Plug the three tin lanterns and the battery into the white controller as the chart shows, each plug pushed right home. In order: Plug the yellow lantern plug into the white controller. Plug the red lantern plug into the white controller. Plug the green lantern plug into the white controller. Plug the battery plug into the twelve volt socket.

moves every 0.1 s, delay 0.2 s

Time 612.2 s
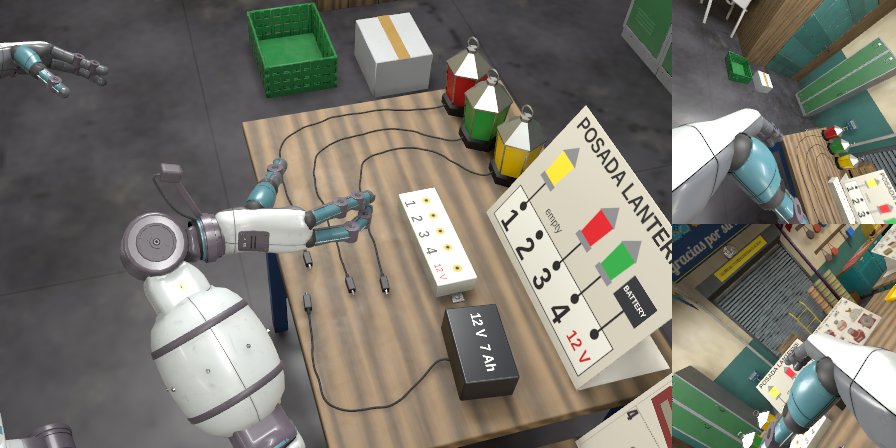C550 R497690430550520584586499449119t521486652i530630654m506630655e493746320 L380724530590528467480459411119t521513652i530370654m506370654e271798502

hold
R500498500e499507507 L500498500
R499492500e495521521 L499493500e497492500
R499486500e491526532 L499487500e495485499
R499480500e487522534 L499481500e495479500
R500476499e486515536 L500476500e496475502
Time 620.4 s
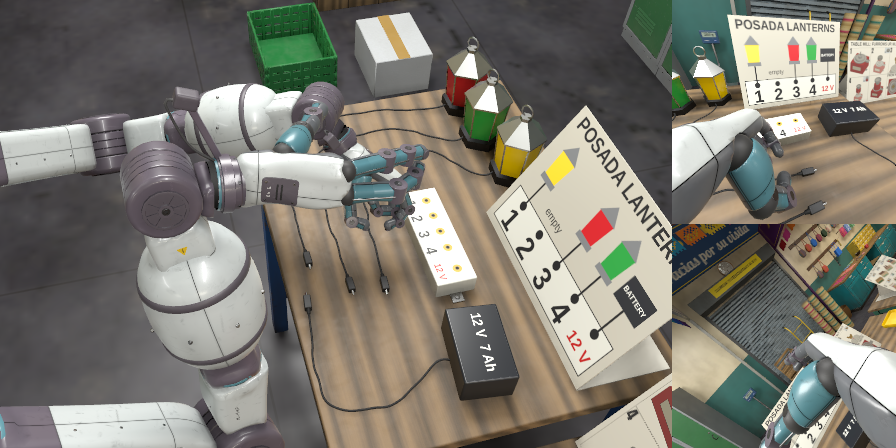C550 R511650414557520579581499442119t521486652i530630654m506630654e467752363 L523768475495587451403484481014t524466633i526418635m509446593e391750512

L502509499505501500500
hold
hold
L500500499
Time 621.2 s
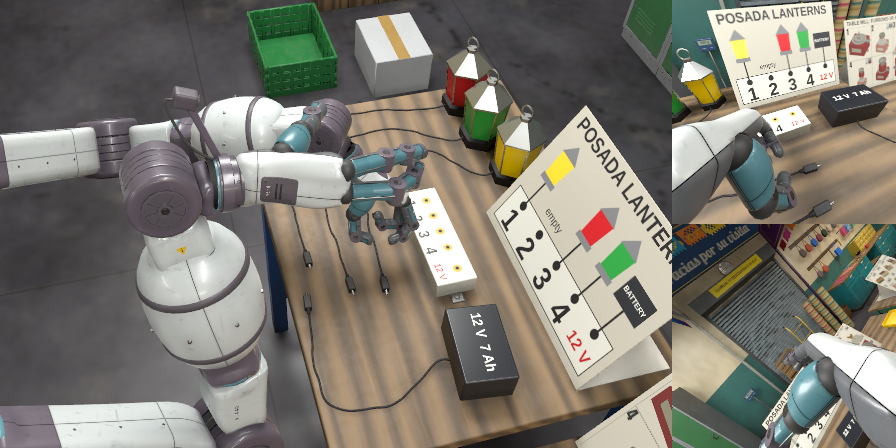C550 R510650414557520579581499442119t521486652i530630654m506630654e467752363 L523774471494590458403485482014t524466633i526418635m509446593e392751510

L500515480
L501514487
L502514493
L503512496
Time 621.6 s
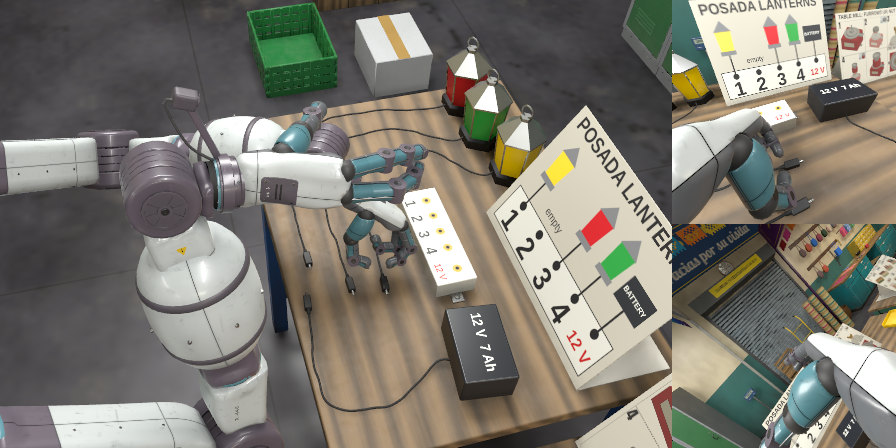C550 R510650414557520579581499442119t521486652i530630654m506630654e467752363 L523780463494590458403485482014t524466633i526418635m509446593e392755507

L503507498
hold
hold
L499500500500501500500
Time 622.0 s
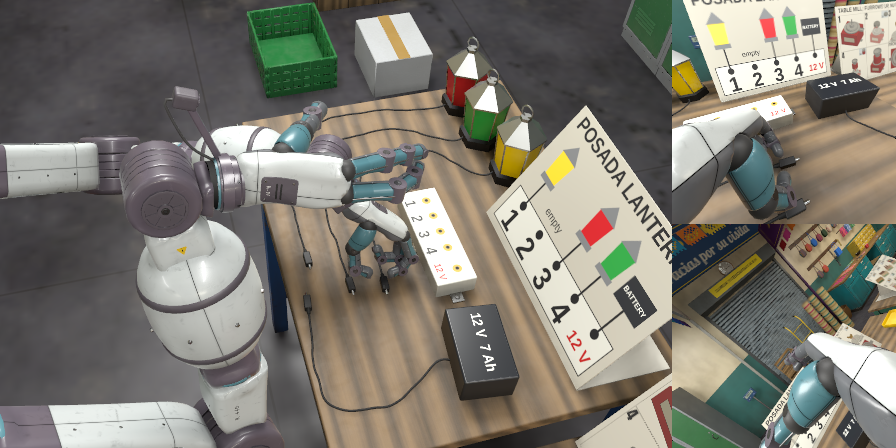C550 R510650414557520579581499442119t521486652i530630654m506630654e467752363 L524784462494590458403485482014t524466633i526418635m509446593e392757505

hold
L500500501500500500500
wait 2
L501501500
L502503500
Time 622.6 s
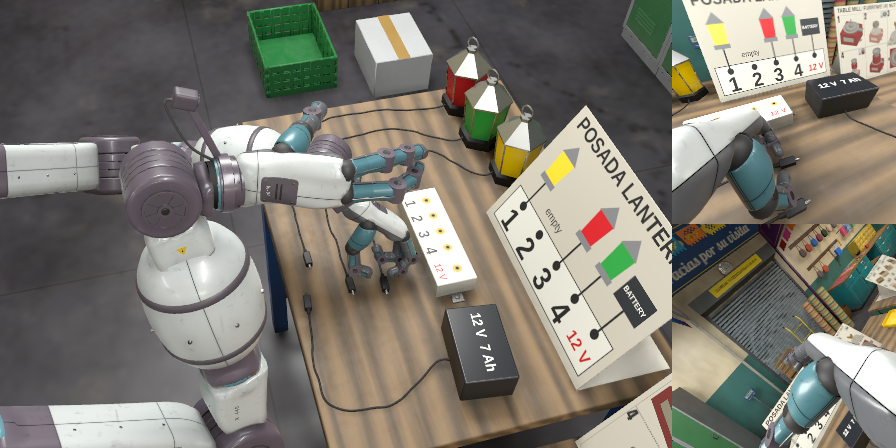C550 R510650414557520579581499442119t521486652i530630654m506630654e467752363 L524784462493590458403485483014t524466633i526418635m509446593e392757506

L502505500
L502505500
L502505500
L502505500
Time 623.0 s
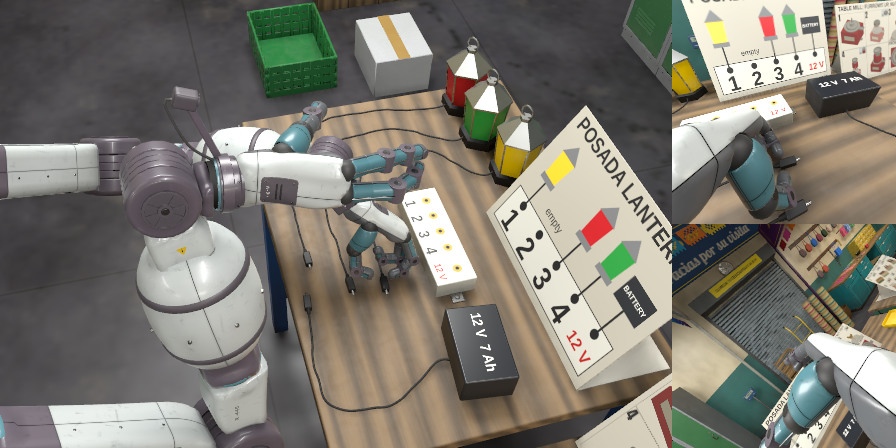C550 R510650414557520579581499442119t521486652i530630654m506630654e467752363 L524785462493590458403485483014t524466633i526418635m509446593e393757505

L502506501
L502506501
L502505501
L500500500
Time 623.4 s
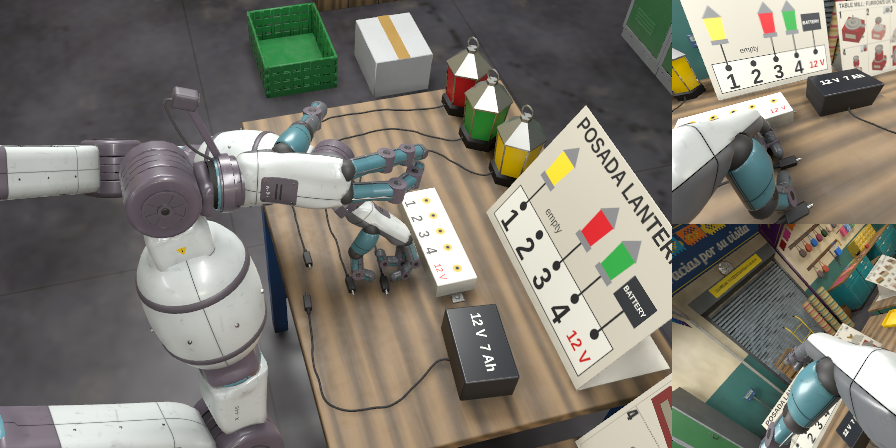C550 R510650414557520579581499442119t521486652i530630654m506630654e467752363 L525788462493590458403485483013t524466633i526418635m509446593e393758504

Li499498501
hold
hold
hold
hold
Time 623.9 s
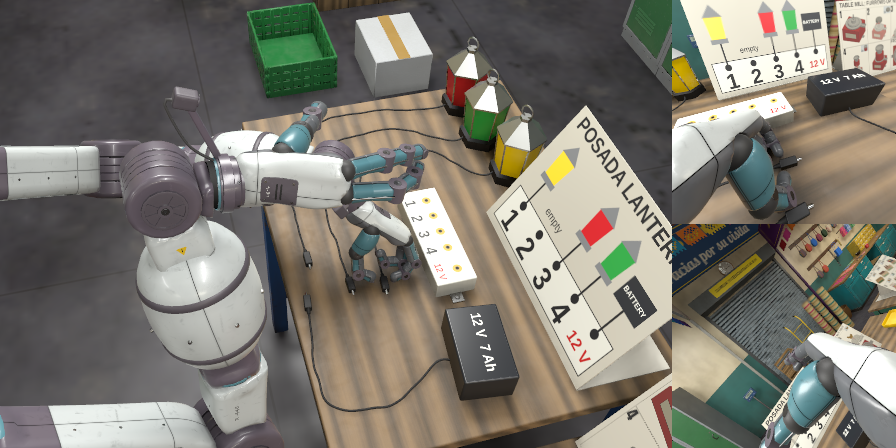C550 R510650414557520579581499442119t521486652i530630654m506630654e467752363 L525787462493590458403485483014t524466633i526418635m509446593e393758504

L506501499500500498500t500499500i500500501
L511501499500500496500t500496500i500504500
L511502499501500492500i501505500
L507503500502500489500t500496500i501505500
L503502500501499492500i501505500
Li500504500
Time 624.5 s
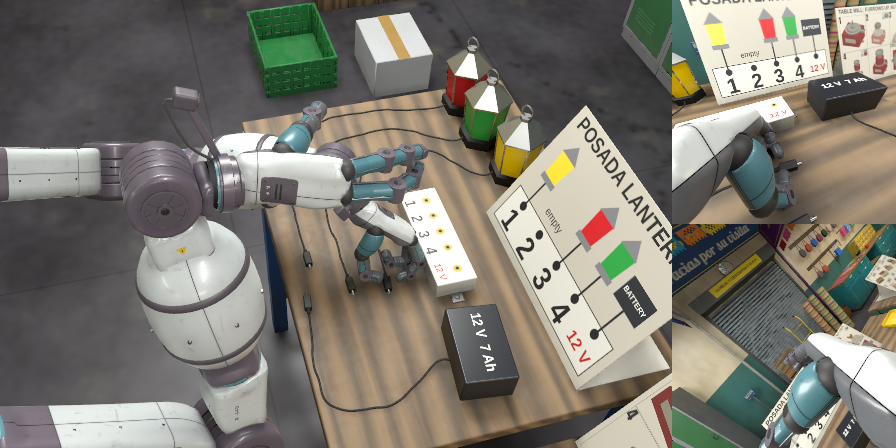C550 R510650414557520579581499442119t521486652i530630654m506630654e467752363 L530788462501591459402493483008t524463633i526422635m509446593e392760503

Lt500498500i500505500
L500501500t500497500i500505500
Lt500496500i501504500
Lt500499499i500501499
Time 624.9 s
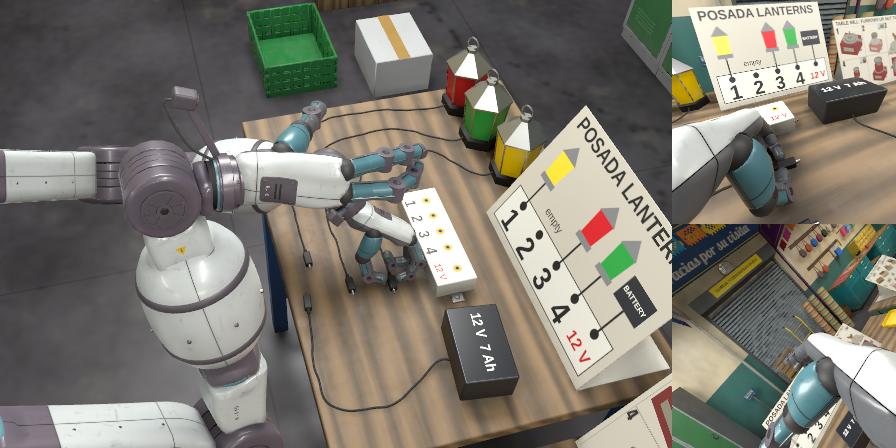C550 R510650414557520579581499442119t521486652i530630654m506630654e467752363 L530788462506591459402498482004t524461633i527427635m509446593e391761503

Lt500494497i501506496m500500497
Lt501489495i502510494m500501496
L501501500t501491497i502508496
L501500500t501495499i501506498m500500496
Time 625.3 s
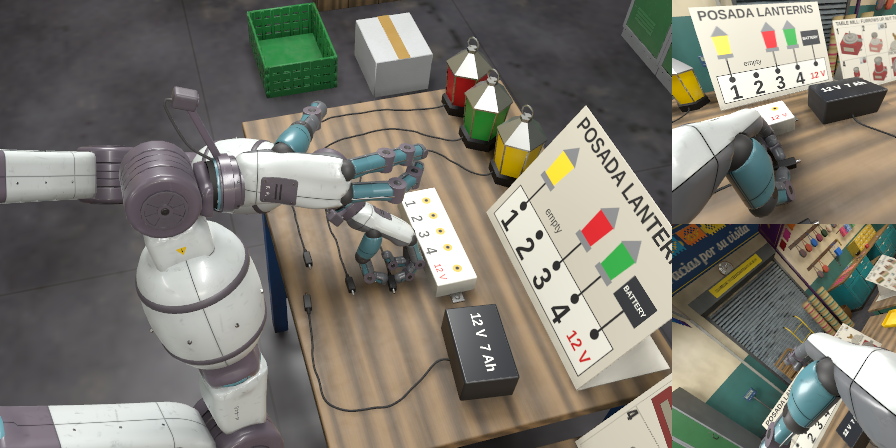C550 R510650414557520579581499442119t521486652i530630654m506630654e467752363 L530789462506591459402498482001t524459632i527429635m509446592e391761503

L500495500m500500496
L500488501501501500500m500500496
L501482503505502498500m500500496
L502479504511505495500
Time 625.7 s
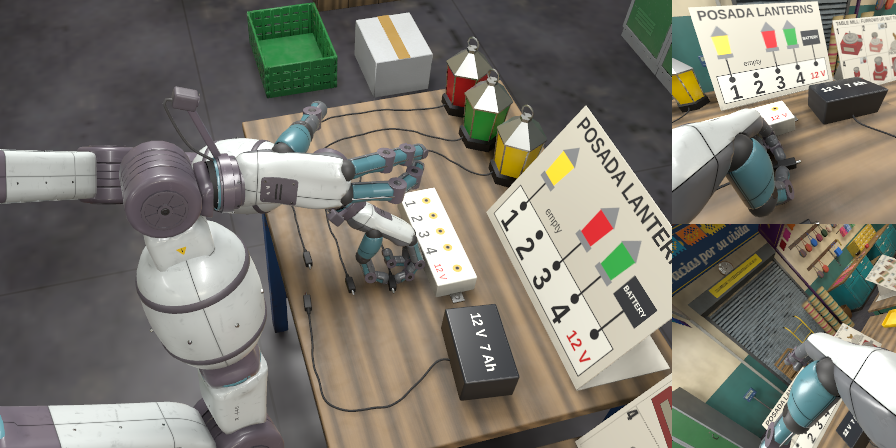C550 R510650414557520579581499442119t521486652i530630654m506630654e467752363 L530787462506591459402498482000t524458633i527429635m509446586e391760503

L504476508517508493500m500500496
L507473514522510492500
L510472519525511491500m500499497
L512474524526511490500
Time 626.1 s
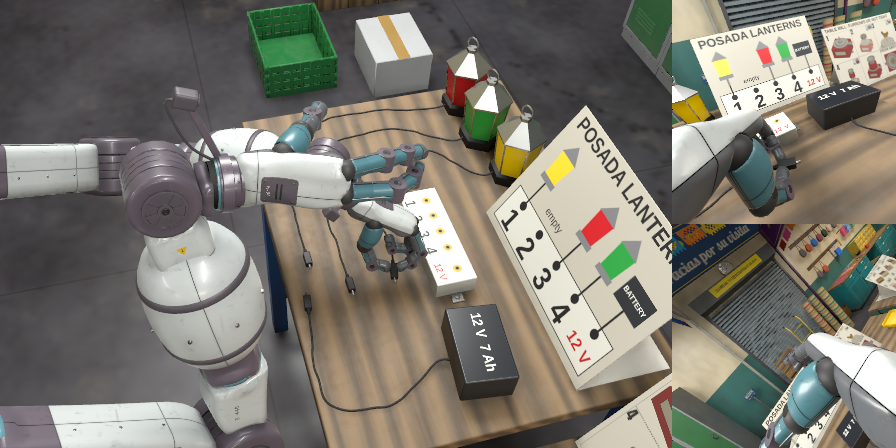C550 R510650414557520579581499442119t521486652i530630654m506630654e467752363 L532778466510597477401508492000t524459633i527429635m509446582e393754507

L513477529526511490500
L514480532525511490500t501494498m500499498
L515483534525511489500t501493497i501508496e497480515
L515487535526511489500t502492497i502509495
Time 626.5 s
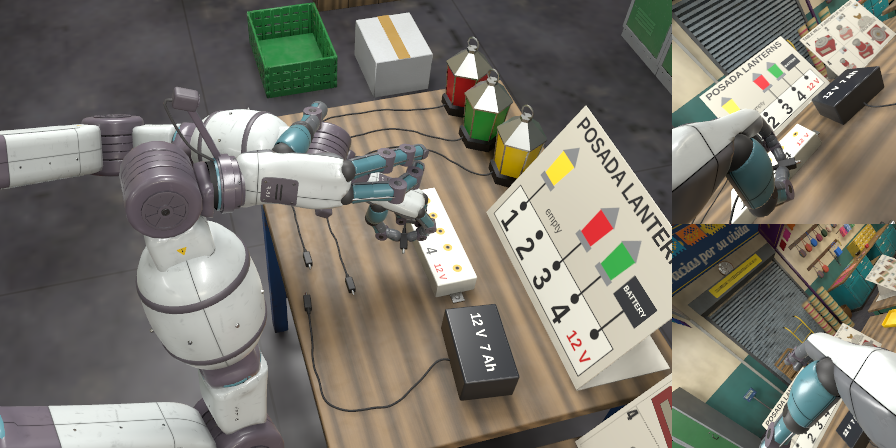C550 R510650414557520579581499442119t521486652i530630654m506630654e467752363 L538767478523597512403521514001t524459633i527429635m509445580e395745513

L514490534526511489500t501490496i502510494
L513494533526512490500t501489495i502511493
L513496531526512490500t502487495i503513493
L511498527525511489500
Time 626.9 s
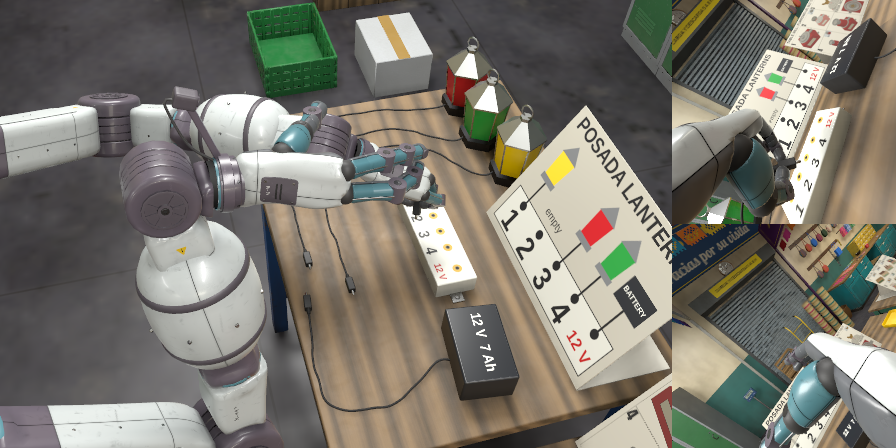C550 R510650414557520579581499442119t521486652i530630654m506630654e466752363 L545761495541581541411525539001t524458633i527429635m509444578e393739518

L508502521523510490500
L505503516521509491500
L503505510517508493500t501490495i499511493
L502506506514506494500t501489495i499512493
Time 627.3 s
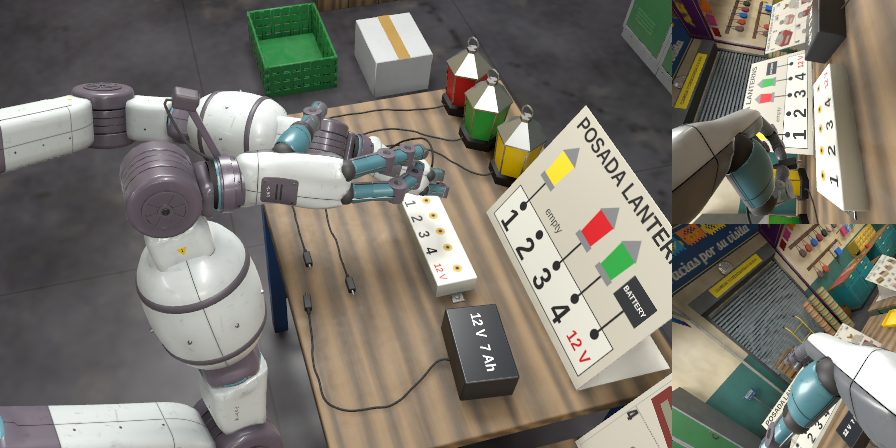C550 R510650414557520579581499442119t521486652i530630654m506630654e467752363 L550759507559556558423518561000t525458633i530429636m509444578e389738521

L501505503509504496500t502490495
L500503501504502498500t503491496i502510494
Lt502495498i501506496
Li501506497
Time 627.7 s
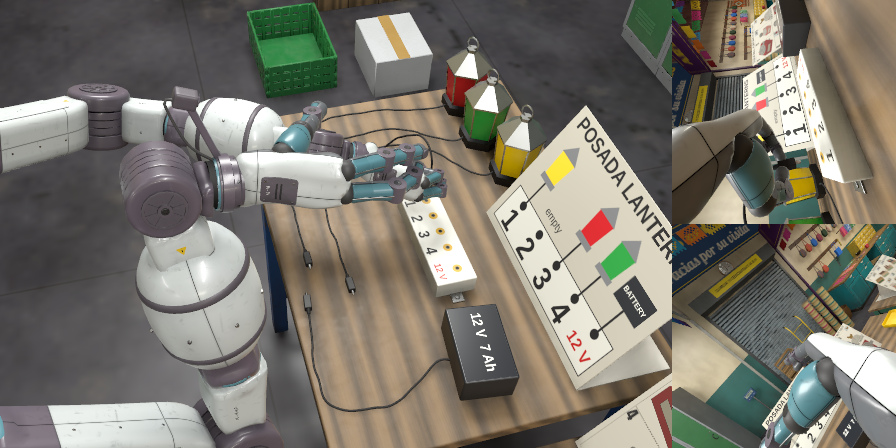C550 R510650414557520579581499442119t521486652i530630654m506630655e467752363 L551760509567541562429512570001t524458633i527429635m509444578e387739521

hold
hold
L499507499
L499513499501500501500
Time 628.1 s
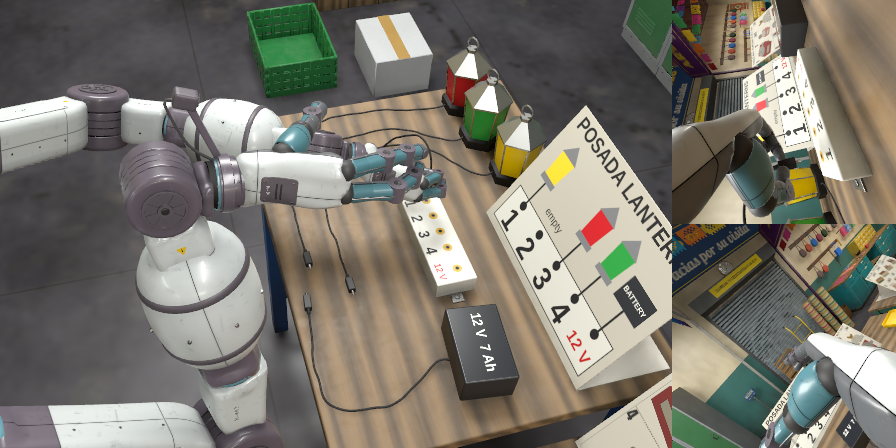C550 R510650414557520579581499442119t521486652i530630654m506630654e467752363 L551760509567541562429512570001t525459633i527429635m509444578e387740521

L499515499
L500510499
L500510499
L500508500
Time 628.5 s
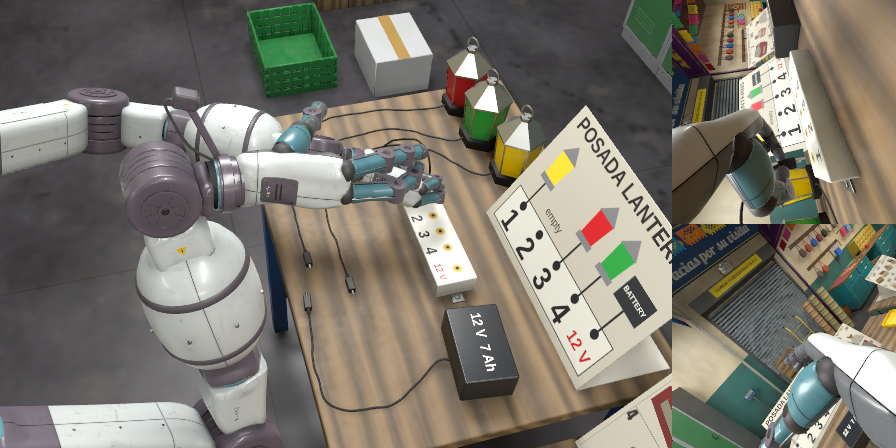C550 R510650414557520579581499442119t521486652i530630654m506630654e467752363 L551765509567541562429510570001t525459633i527429635m509444578e386742520

L499508500
L500506500
L500505500
L500504500
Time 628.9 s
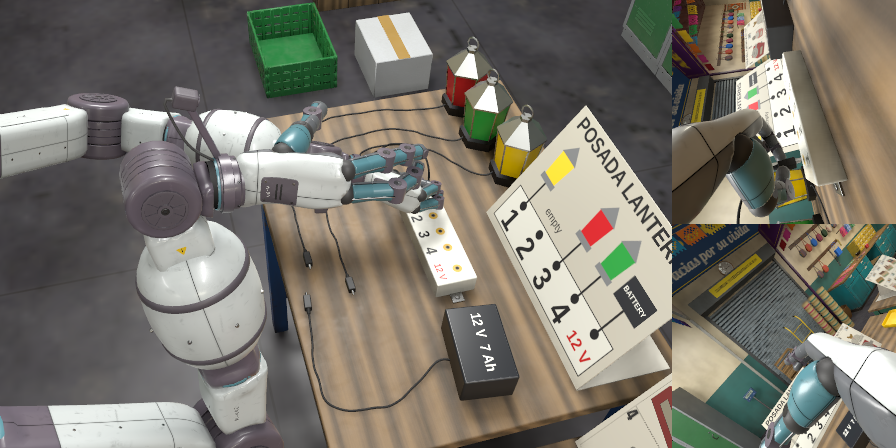C550 R510650414557520579581499442119t521486652i530630654m506630654e467752363 L550769509567541562429510570001t525459633i527429635m509444578e386744519

L500505501
L501506501t501494498i501507496
L501506501t502492497i502508495
Lt502491497i502510495
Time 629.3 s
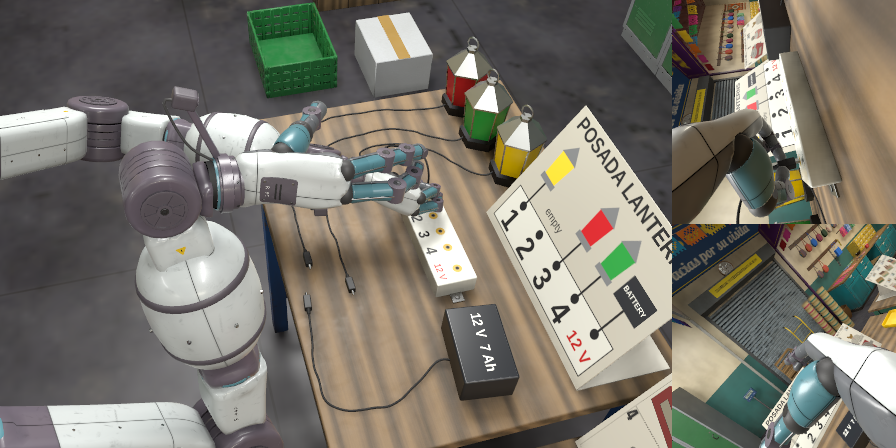C550 R510650414557520579581499442119t521486652i530630654m506630654e466752363 L550770509567541562429510570001t524459633i527429635m509444578e386745518

Lt502490496i502511494
Lt503488495i502512493
Lt503485493i503515491
L500507501498500499500t504481491i504519488
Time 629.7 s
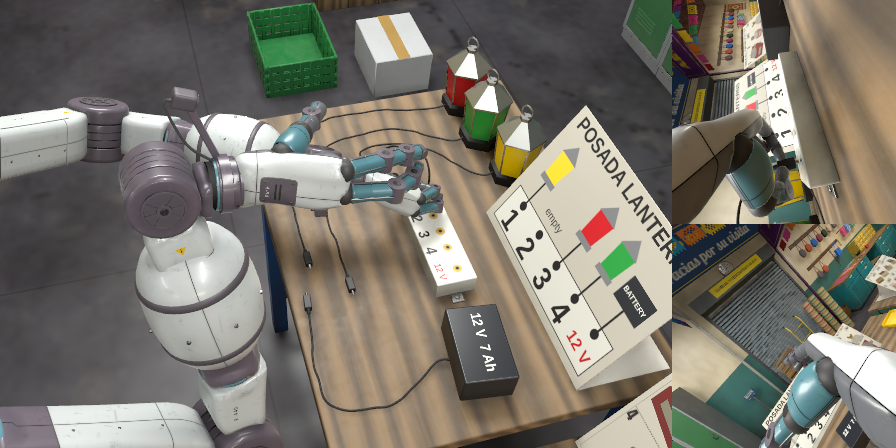C550 R510650414557520579581499442119t521486652i530630654m506630654e467752363 L551770509567541562429511570001t524458632i527429635m509444578e386745518

L500510501496500497500t504480491i504520488
L500512501496500496500t504479490i504521487
L500514501496500496500i504521487
L500514502
Lt506480490
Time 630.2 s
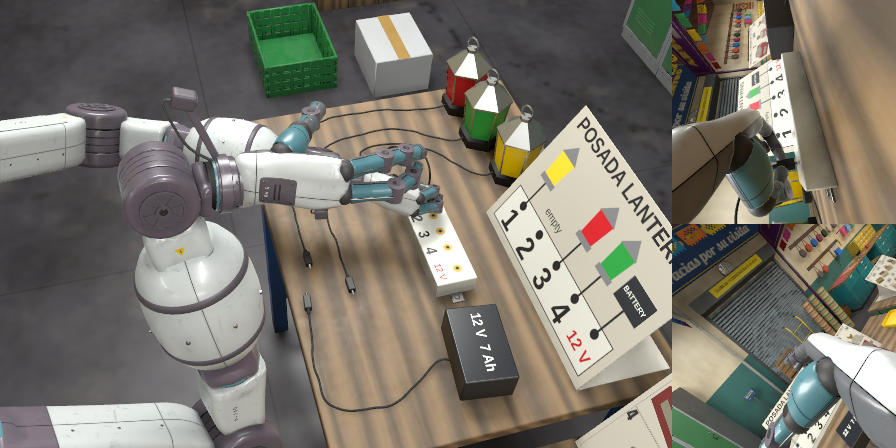C550 R510650414557520579581499442119t521486652i530630654m506630654e466752363 L551771508569541560430517569000t522457632i528429636m509444578e384750516

hold
hold
L501506501t504485493i503517491
L500503500t502495498i501506497
L500502501t500501500i501500500
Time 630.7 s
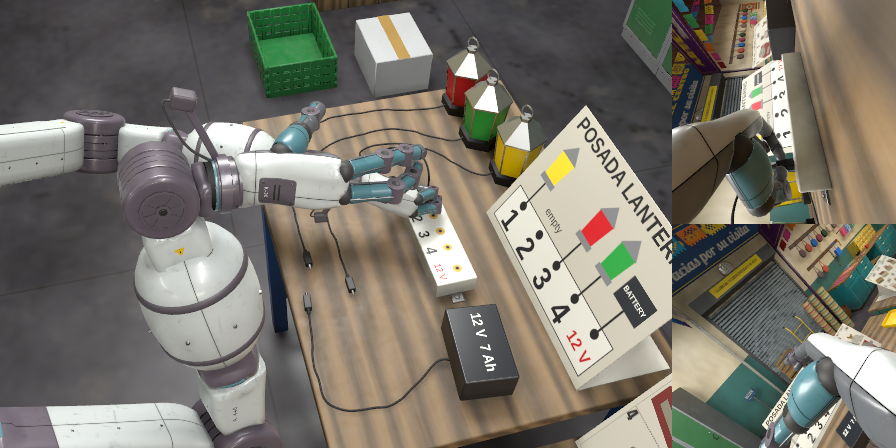C550 R510650414557520579581499442119t521486652i530630654m506630654e466752363 L550772508570541559430519569000t521457632i527429636m509444578e384750515

L500501500i500499500
L496501498t500502500i500499500
L492499494i500499500
L484495489t500503500i500498499e488503505
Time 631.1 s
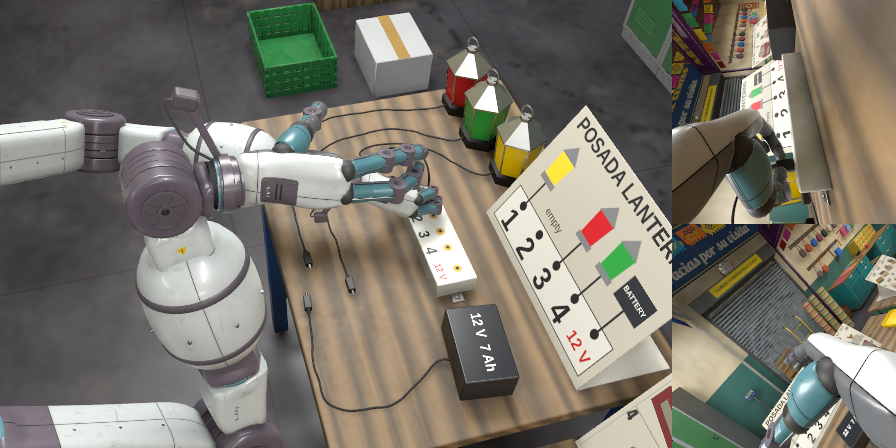C550 R510650414557520579581499442119t521486652i530630654m506630654e467752363 L550772508570541559430519569002t521458632i527427636m509444578e383751516

L478490486499499500500t501506501i499492499m500501504e483502507
L476490486495497502500t502506501m500501507
L477491487489495504500m500499509
L474493488483493507500t502501500m500500508
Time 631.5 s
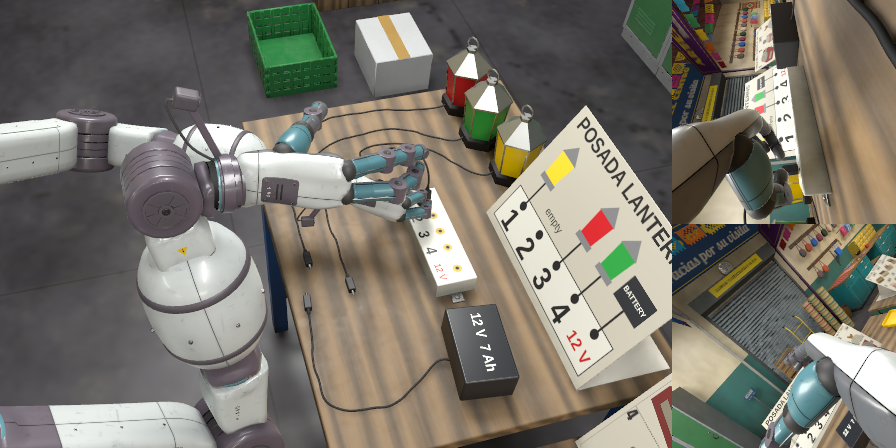C550 R510650414557520579581499442119t521486652i530630654m506630654e467752363 L541769503568543559429520567010t522464633i526420635m509446582e377752518

L470493488478490508500m500500507
L464494487475489509500m500501505
L460496487474488510500i500501500
L459497489474488511500
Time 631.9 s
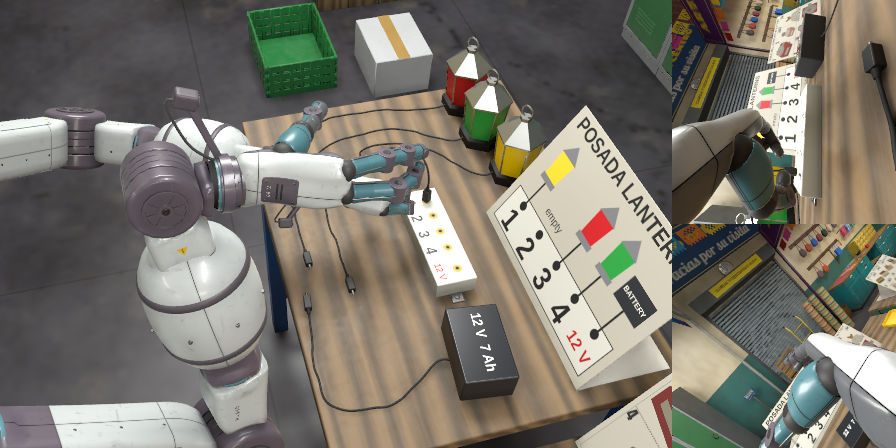C550 R510650414557520579581499442119t521486652i530630654m506630654e467752363 L528768496555566550418530549012t524465633i526418636m509446591e371753520

L459499490474488511500m500500501
L460502492473488511500e479499506
L461505493473488511500e478499506
L463506494473488511500e478500505
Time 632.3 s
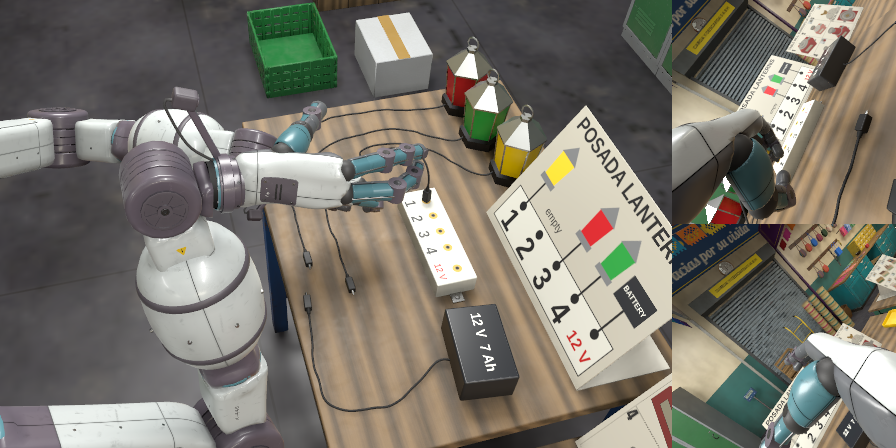C550 R510650414557520579581499442119t521486652i530630654m506630654e467752363 L510768491537589528407531521012t524465633i526419635m509446593e362753522

L465508496474488511500
L470509497474488511500
L474511499473488511500
L481511500475489510500
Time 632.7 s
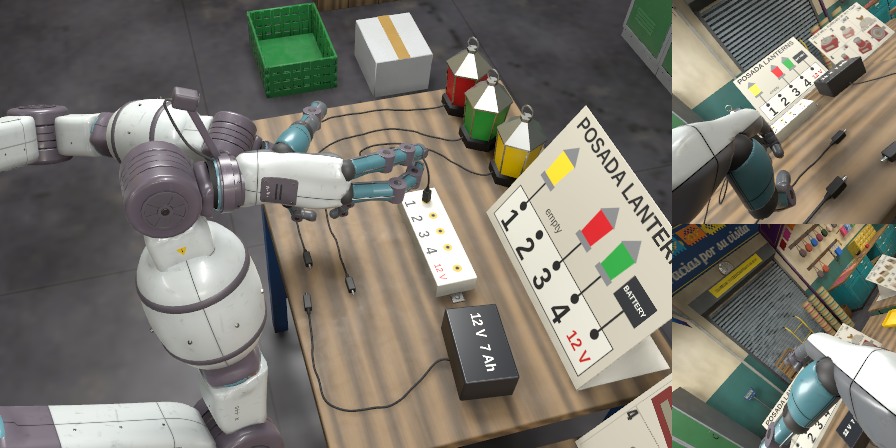C550 R510650414557520579581499442119t521486652i530630654m506630654e467752363 L494772487521598497402520494012t524465633i526419635m509446593e352754523

L486511501478490509500
L492511501483492507500
L496510501488495505500
L499506501494497502500
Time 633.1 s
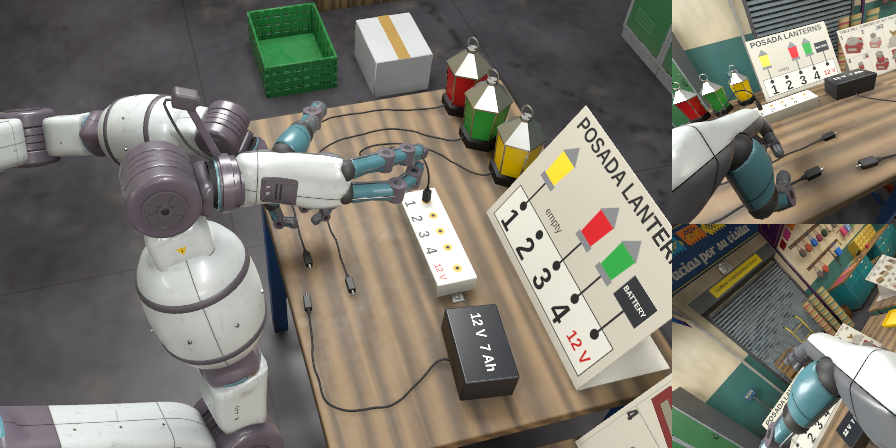C550 R510650414557520579581499442119t521486652i530630654m506630654e467752363 L487776486512594468403503475012t524465633i526419635m509446593e347756522

L500502501498499501500
hold
hold
hold
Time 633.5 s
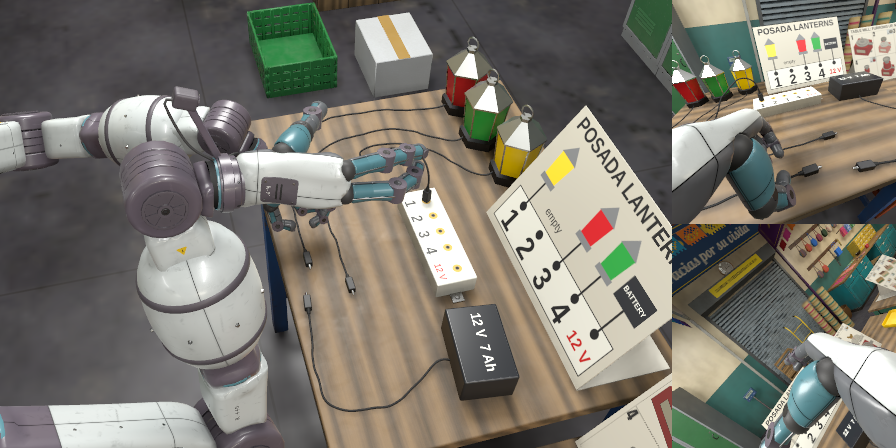C550 R510650414557520579581499442119t521486652i530630654m506630654e467752363 L487777486510592463404500473012t524465633i526419635m509446593e346757522

L501504491
L502507483
L502511480
L503513483500501500500
L503514486
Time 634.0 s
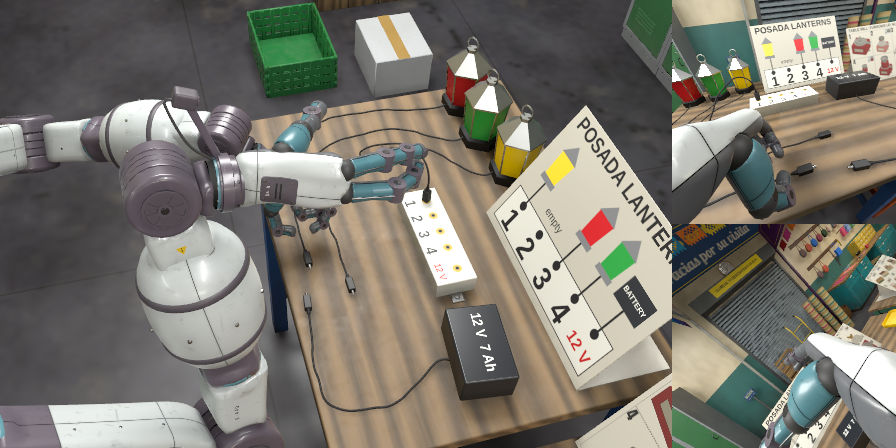C550 R510650414557520579581499442119t521486652i530630654m506630654e467752363 L487779481510592463404500473012t524465633i526419635m509446593e348759520

L502514491
L502512495
L502510497
L502508499
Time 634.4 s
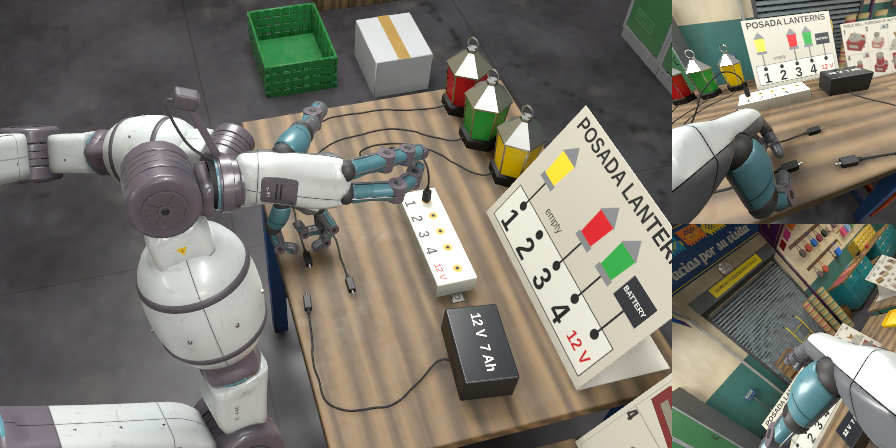C550 R510650414557520579581499442119t521486652i530630654m506630654e467752363 L488786476510592463403499474012t524465633i526419635m509446593e348763517

L501507500
hold
hold
Lt500500501
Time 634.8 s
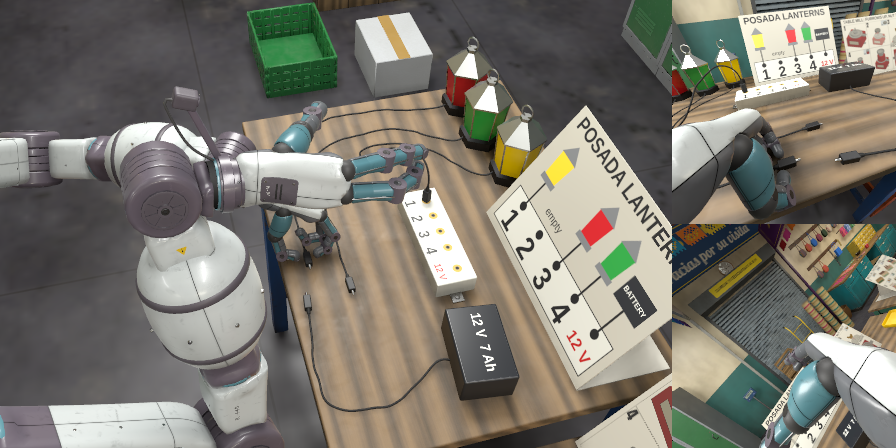C550 R510650414557520579581499442119t521486652i530630654m506630654e467752363 L489788476510592463403500474012t524465633i526419635m509446593e348764516

Li499499500
Lt500499501i500502500
L501502499t500496501i500505500
L502502499t500496500
Li501505500
Li501505500
Li501505500
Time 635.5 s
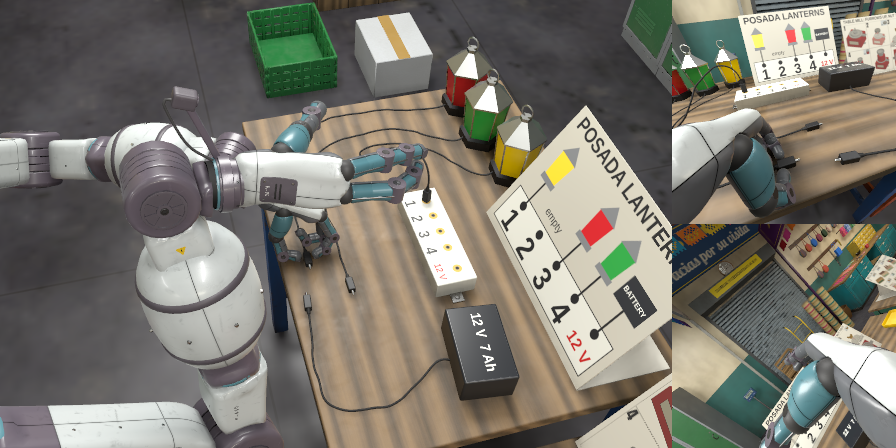C550 R510650414557520579581499442119t521486652i530630654m506630654e467752363 L489788475510592463403500474006t525461633i526424636m509446593e349764516

Lt499498501i500505500
Lt500497501i500501500
Lt500497499i501504498m500500499
Lt501492496i502509495m500501496
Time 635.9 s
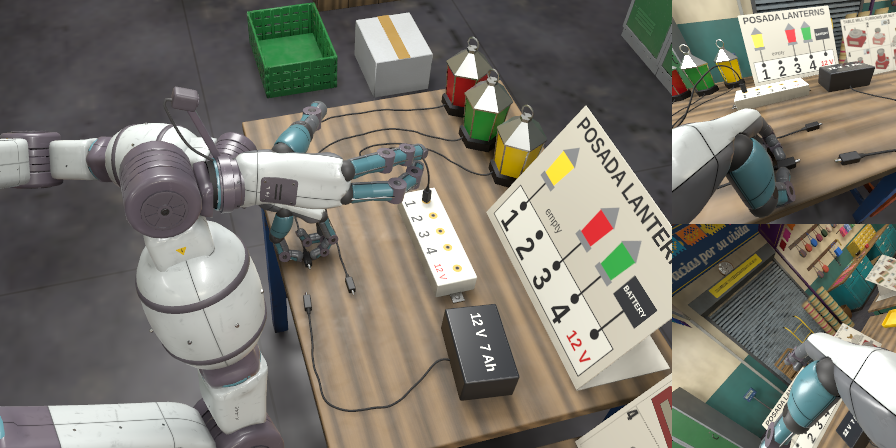C550 R510650414557520579581499442119t521486652i530630654m506630654e467752363 L489788475510592463404500474003t525460633i527428636m509446593e349764516

L501501500t501488494i502513492
L501498500i502512493m500500496
L502492501501501499500t501489496i502512494m500500496
L503484501503502499500t501493498i502508496m500500496
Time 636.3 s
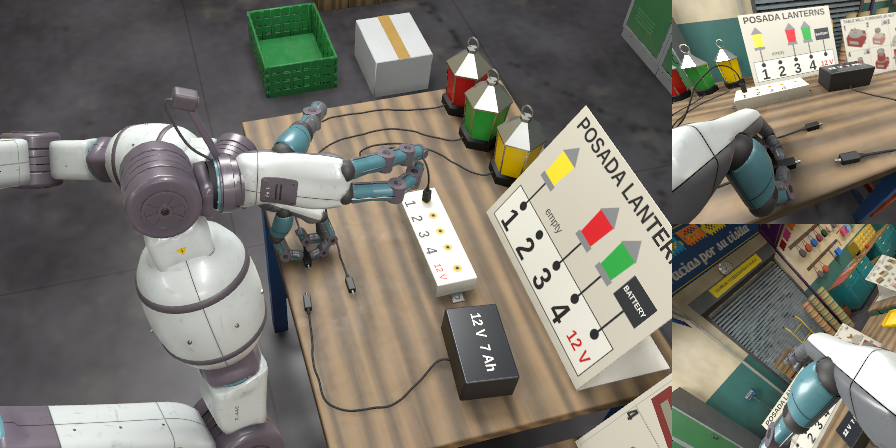C550 R510650414557520579581499442119t521486652i530630654m506630654e467752363 L489789475510592463404500474000t525459632i527429635m509447589e349764516

L507479500509504497500t500495498i501506497m500500496
L512476499515507495500m500500496
L522473500521510493500t501495498m500500496
L531471502525512491500m500500496
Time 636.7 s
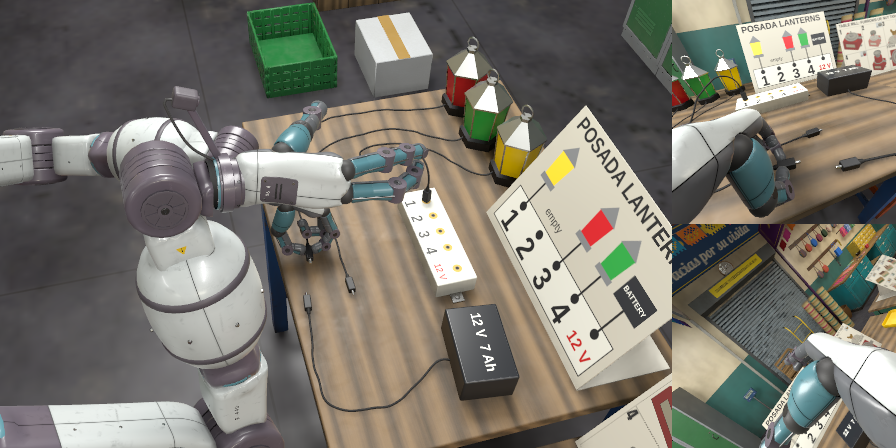C550 R510650414557520579581499442119t521486652i530630654m506630654e467752363 L492782476511595471402505478000t524459632i527429636m509446585e354761518

L539473503527512491500
L545476504527512491500t501493498i502508496m500499498
L548480506526512491500t501492497i502509495m500498498
L549483506525512491500t501490496i502510494e537486496
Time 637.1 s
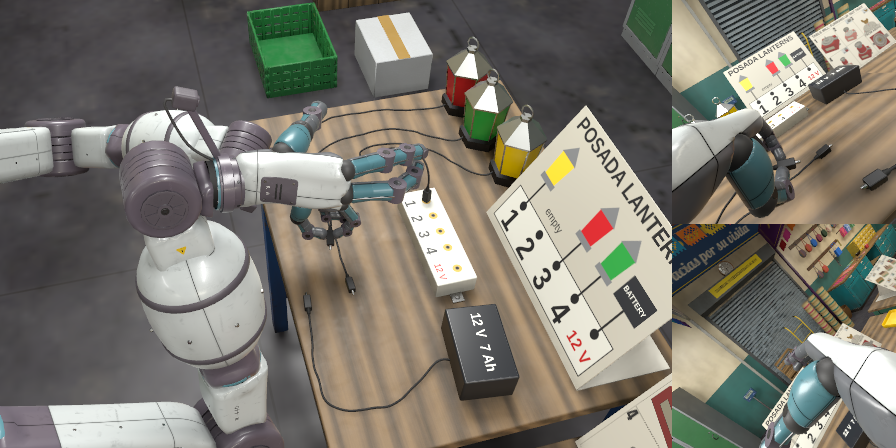C550 R510650414557520579581499442119t521486652i530630654m506630654e467752363 L506770479521598504402521501001t524459632i527429636m509446580e370755518

L549486507525511491500t502489496i502511494e534486495
L549488507526511491500t502488495i502513493e532488494
L549492507526512490500t502487495e528490493
L548496506527513490500e524491493
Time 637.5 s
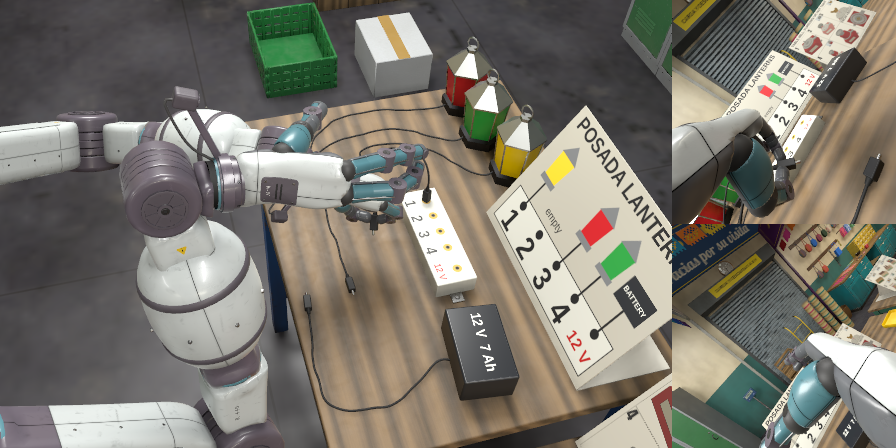C550 R510650414557520579581499442119t521486652i530630654m506630654e467752363 L528762483535587535407527527001t524458632i528430636m509444578e386749515

L542498506526513490500
L535501505525512490500
L525503504522511491500
L517505502519509493500
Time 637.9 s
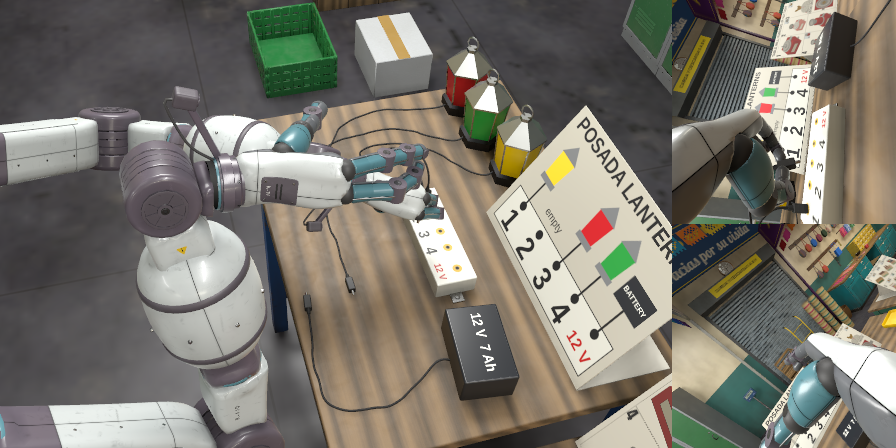C550 R510650414557520579581499441119t521486652i530630654m506630654e467752363 L548759487553563556418522553001t524458633i527429636m509444578e395746513

L510506502515508494500
L506507501512506495500t502489495i503512493
L502505501507504497500t501491496i502510494
Lt501495498i501507496
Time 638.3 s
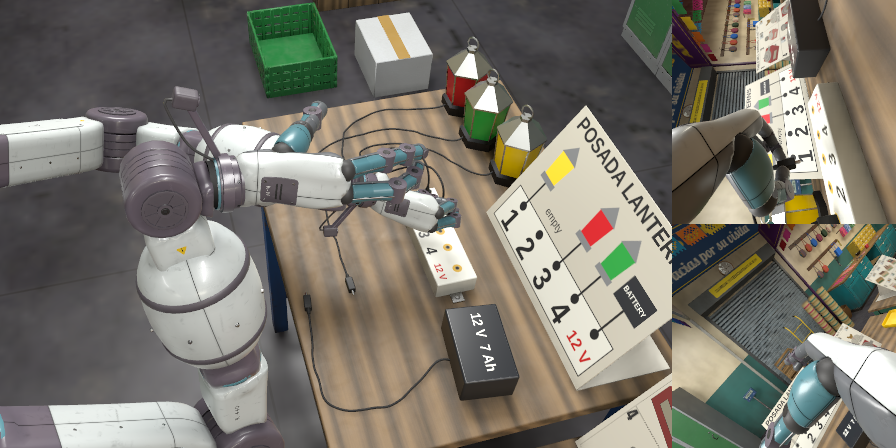C550 R510650414557520579581499442119t521486652i530630654m506630654e467752363 L555760489566542563427513567001t524458633i527429636m509444578e396746512

hold
hold
Li501506497
hold
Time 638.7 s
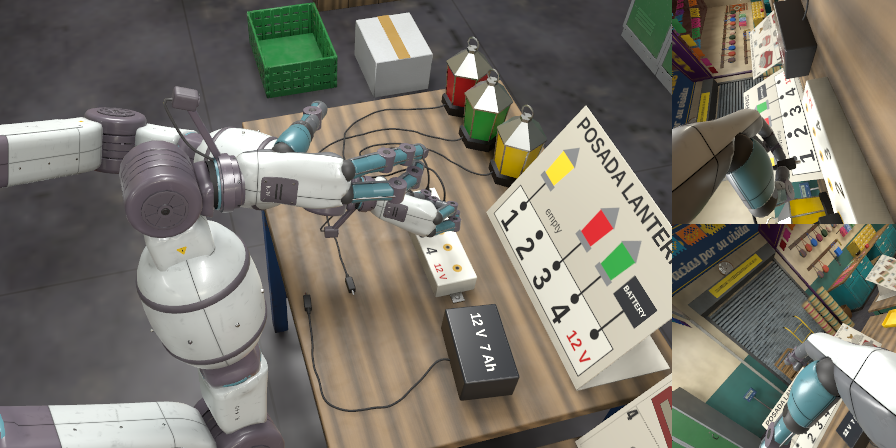C550 R510650414557520579581499442119t521486652i530630654m506630654e467752363 L556761489568538563429512570001t524459633i527430636m509444578e395746512

hold
L501507500
L501513499
L501515499
L501512500500500501500
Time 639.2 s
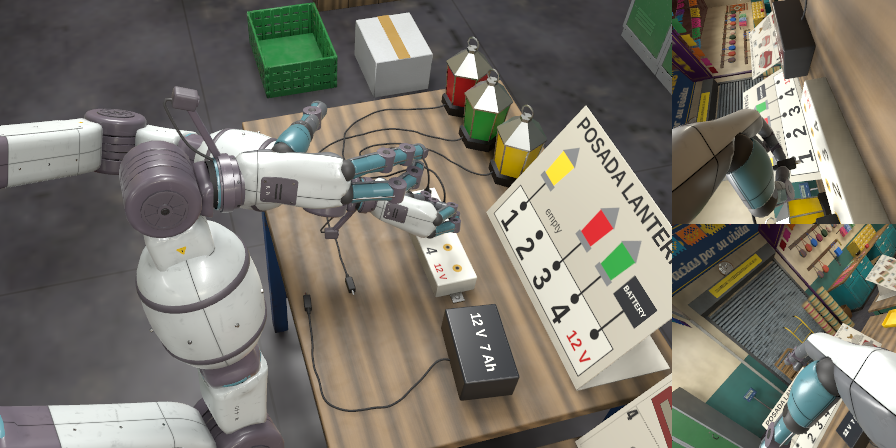C550 R510650414557520579581499442119t521486652i530630654m506630654e467752363 L556763488568538562429512570001t524459633i527430636m509444578e395748511

L500510500
L500508500
L500508500
L500506500
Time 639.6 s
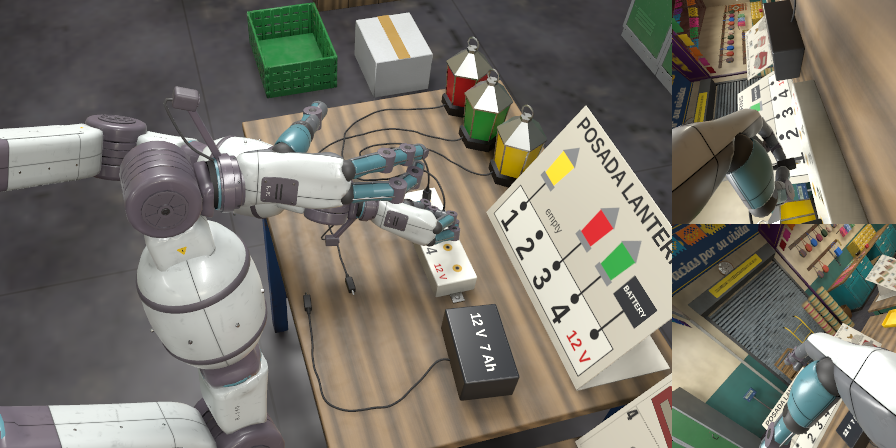C550 R510650414557520579581499442119t521486652i530630654m506630654e467752363 L556768488568539563429511570001t524459633i527430636m509444578e395750510

L500505500
L500504500
L500505500
L501507500t501494498i501507496
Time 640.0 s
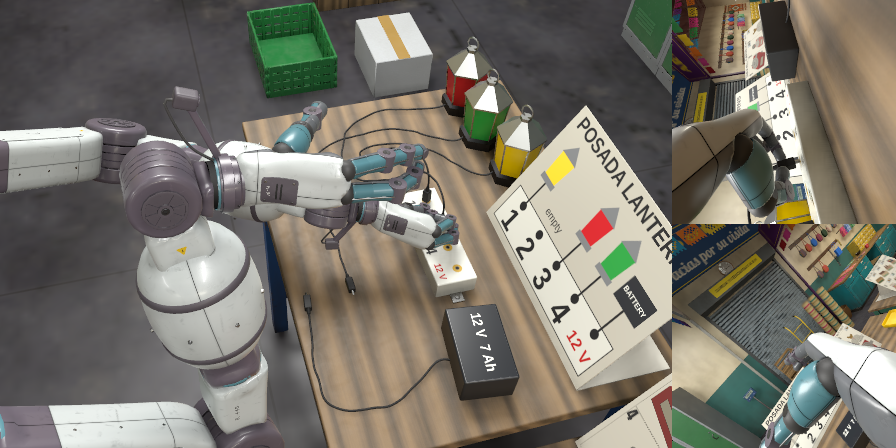C550 R510650414557520579581499442119t521486652i530630654m506630654e467752363 L556770488568539562429511570001t524459633i527430636m509444578e395751509

Lt502493497i502508495
Lt502491497i502510495
Lt502490496i502511494
L500504501t503489495i502512493
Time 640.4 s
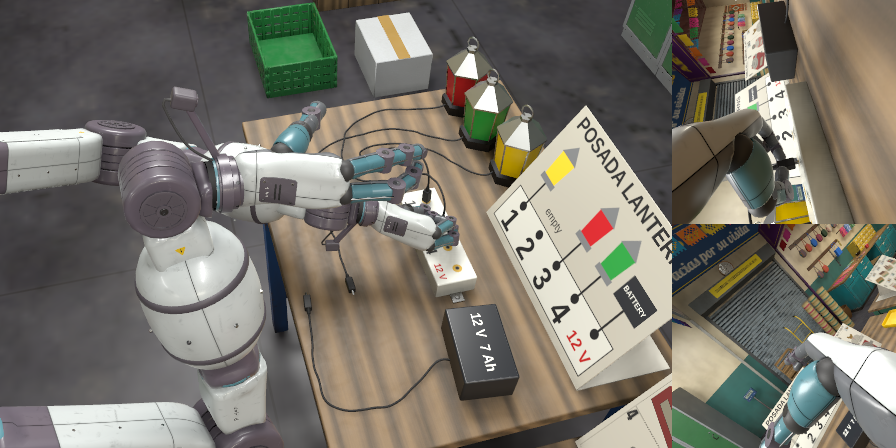C550 R510650414557520579581499442119t521486652i530630654m506630654e467752363 L557771488568539562429511570001t524458632i527429636m509444578e395751509

Lt503487495i503513492
L500505501499499499500t504482492i504519489
L500508501497499498500t504480490i504520487
L500512501496500497500t504479490i504521487
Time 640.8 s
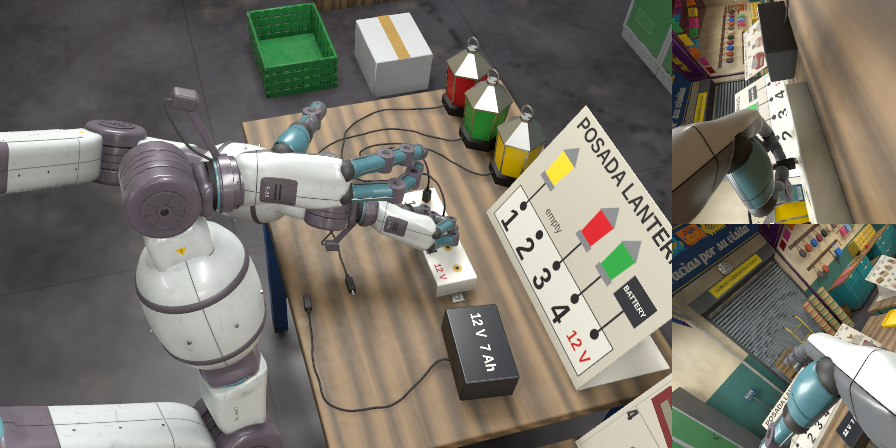C550 R510650414557520579581499442119t521486652i530630654m506630654e467752363 L557771488568539562429512569001t524458632i528429636m509444578e394752508

L500514502497500496500i504522486
L500514502498500497500
L501511502499500499500t505479489
Lt505480490
